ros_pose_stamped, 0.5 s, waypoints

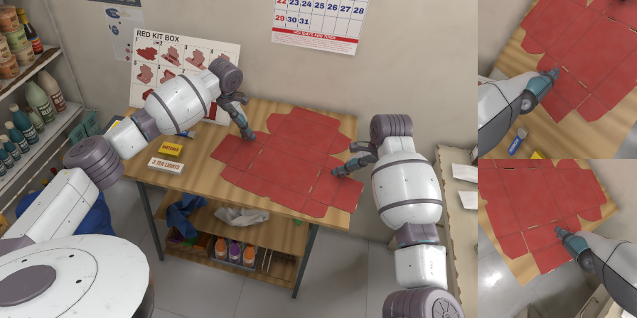R 824 -430 874, -45 -22 -87, 79 35 -50, 35, tips 73 128 92, 37 175 123, 3 192 122. L 902 27 884, -51 25 -83, -75 35 56, 36, tips 73 -128 92, 38 -177 119, 5 -191 124. Base. Camera 75 -253 1720, 67 18 -72, 28 -96 2
right_pose: {position: {x: 0.8245, y: -0.4302, z: 0.8737}, orientation: {x: -0.524, y: -0.811, z: 0.222, w: 0.134}}
right_gripper: {position: 0.0351}
right_thumb: {thumb_x: 0.0727, thumb_y: 0.1280, thumb_z: 0.0918}
right_index: {index_x: 0.0370, index_y: 0.1747, index_z: 0.1231}
right_middle: {middle_x: 0.0026, middle_y: 0.1923, middle_z: 0.1224}
left_pose: {position: {x: 0.9024, y: 0.0271, z: 0.8840}, orientation: {x: 0.511, y: -0.808, z: -0.250, w: 0.155}}
left_gripper: {position: 0.0363}
left_thumb: {thumb_x: 0.0728, thumb_y: -0.1277, thumb_z: 0.0916}
left_index: {index_x: 0.0380, index_y: -0.1775, index_z: 0.1195}
left_middle: {middle_x: 0.0049, middle_y: -0.1912, middle_z: 0.1237}
base: {forward: 0.0000, left: 0.0000, turn_left: 0.000}

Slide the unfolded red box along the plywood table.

right_pose: {position: {x: 0.7833, y: -0.4397, z: 0.8635}, orientation: {x: -0.476, y: -0.841, z: 0.223, w: 0.125}}
right_gripper: {position: 0.0331}
right_thumb: {thumb_x: 0.0722, thumb_y: 0.1286, thumb_z: 0.0920}
right_index: {index_x: 0.0375, index_y: 0.1789, index_z: 0.1178}
right_middle: {middle_x: 0.0086, middle_y: 0.1883, middle_z: 0.1264}
left_pose: {position: {x: 0.8505, y: 0.0541, z: 0.8818}, orientation: {x: 0.426, y: -0.853, z: -0.269, w: 0.137}}
left_gripper: {position: 0.0352}
left_thumb: {thumb_x: 0.0725, thumb_y: -0.1278, thumb_z: 0.0916}
left_index: {index_x: 0.0380, index_y: -0.1775, index_z: 0.1194}
left_middle: {middle_x: 0.0075, middle_y: -0.1890, middle_z: 0.1262}
base: {forward: 0.0001, left: 0.0002, turn_left: 0.000}
